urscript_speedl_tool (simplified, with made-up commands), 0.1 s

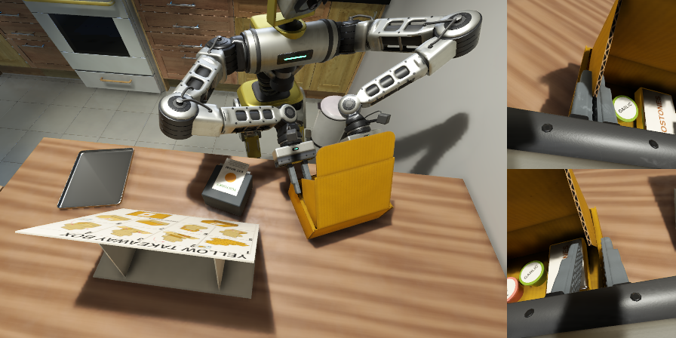R 141 552 288, 24 40 -88, -97 2 -26, 24. L 347 548 331, 28 40 -87, -95 -3 -32, 2. Base. Camera 660, 1 85 53, 100 -1 0

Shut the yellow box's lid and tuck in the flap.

right: speedl(in_tool([0.029, 0.182, -0.034, 0.05, -0.96, -0.22]), a=5)
right: rq_move(199)
left: speedl(in_tool([0.000, 0.000, 0.000, 0.00, 0.00, 0.00]), a=5)
left: rq_move(255)
set_base([0.000, 0.000, 0.00])
